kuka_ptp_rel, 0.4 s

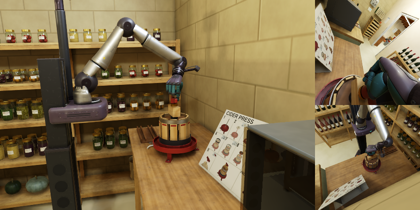R joints -6 39 -3 83 -36 88 135, 516 -96 305, -9 -15 -99, -49 -85 17, 0, tips 21 44 80, 19 39 121, 6 44 75, -10 40 67, -22 39 59. Torso joints 814. Base. Camera 199 -1204 515, 19 96 -20, 98 -20 -3

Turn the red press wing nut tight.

PTP_REL {A1 -4.13, A2 -2.72, A3 2.74, A4 4.80, A5 2.07, A6 1.86, A7 6.15}
